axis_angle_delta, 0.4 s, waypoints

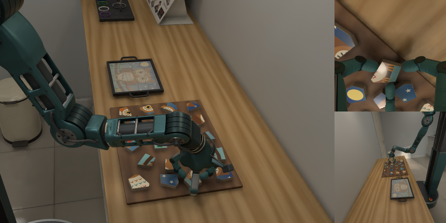R 537 -70 20, 0 0 -100, -94 -35 0, 48, tips 0 -32 137, 28 16 137, -28 16 137. Base. Camera 346 -717 809, 12 77 -63, 99 -9 7

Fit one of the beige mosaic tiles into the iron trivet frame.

position: 0.0 0.0 -0.5; rotation: -0.32 0.64 0.69 0.2; gripper: 2.8; thumb: 0.0 0.3 -0.1; index: -0.5 -0.3 -0.1; middle: 0.5 -0.3 -0.2
